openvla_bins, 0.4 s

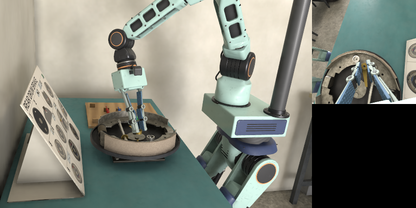R -56 69 1009, 20 98 0, -75 15 -65, 18. Base. Camera 514, 9 -94 -32

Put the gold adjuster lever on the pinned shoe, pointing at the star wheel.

128 132 119 127 138 131 13 128 128 128
